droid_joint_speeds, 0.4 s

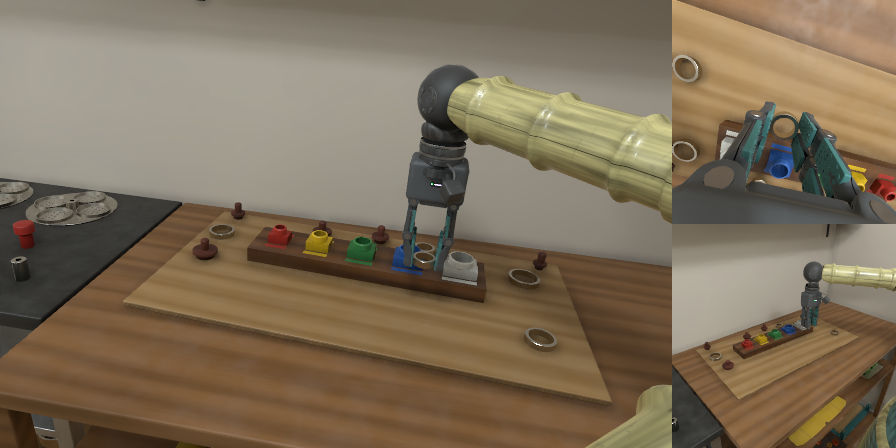R joints 136 57 57 104 -66 -92 43, 687 -358 123, -1 -1 -100, 5 100 -1, 33. Torso joints 413. Base. Camera 15 -314 461, 90 13 -42, 18 -98 7

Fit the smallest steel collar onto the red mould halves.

[-0.17, -0.41, 0.09, -0.18, 0.12, 0.16, 0.17, 0.75, 0.002, 0.000, 0.000, 0.000]
